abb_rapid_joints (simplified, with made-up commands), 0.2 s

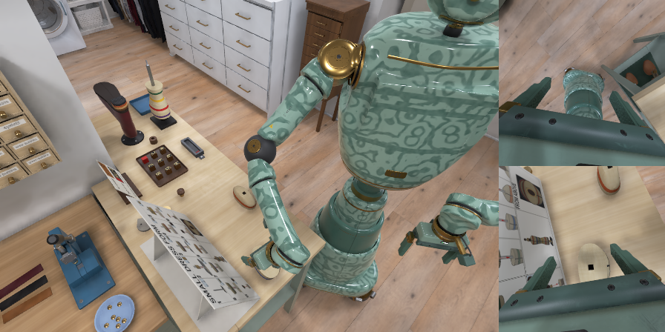R joints 47 37 -68 73 99 -135 34, 391 -370 904, -37 -44 -82, -76 65 -1, 102. L joints 45 31 -75 116 85 -118 118, 328 102 960, 6 0 -100, 2 -100 0, 110. Torso joints 477. Base. Camera 782 -311 1722, -66 -15 -74, -22 97 0
T_ROB_R: MoveAbsJ [46.6,36.8,-67.9,72.6,98.6,-135.0,34.5], v10, fine, tool0;
T_ROB_R: g_MoveTo 102.0;
T_ROB_L: MoveAbsJ [45.2,30.9,-75.4,116.3,85.3,-117.6,118.4], v10, fine, tool0;
T_ROB_L: g_MoveTo 110.0;
Set_torso [477.0];
Set_base [0.0,0.0,0.0];

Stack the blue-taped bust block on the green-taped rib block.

T_ROB_R: MoveAbsJ [46.3,31.3,-67.3,65.5,96.0,-130.7,34.7], v200, fine, tool0;
Set_base [0.0,0.1,0.0];
